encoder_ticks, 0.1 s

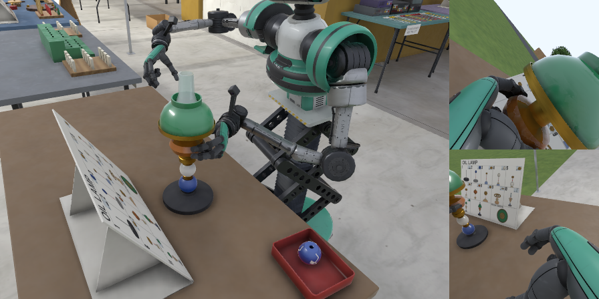R joints 67 76 -58 111 119 -49 12, 477 -169 201, -27 64 -72, 92 40 0, 75, tips 15 1 125, 24 92 126, 6 91 125, -10 40 66, -22 39 60. L joints 11 22 -33 123 112 82 -21, 519 224 183, 100 5 0, 5 -100 -1, 82, tips 17 3 124, 24 -94 125, 6 -95 125, -10 -40 61, -21 -40 55. Torso joints 202. Base. Camera 727 885 618, -35 -76 -55, -92 39 5
2815,2912,1386,3314,3407,1494,2180,75,15,1,125,24,92,126,6,91,125,-10,40,66,-22,39,60,2168,2295,1674,3449,3324,2982,1814,82,17,3,124,24,-94,125,6,-95,125,-10,-40,61,-21,-40,55,202,0,0,2048

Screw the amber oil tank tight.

2816,2910,1385,3312,3406,1493,2181,75,15,2,125,24,92,126,6,91,125,-10,40,66,-22,39,60,2040,2548,1801,3553,3535,2693,1919,67,14,-13,126,23,-85,126,6,-88,125,-10,-40,59,-21,-40,53,202,0,0,2048
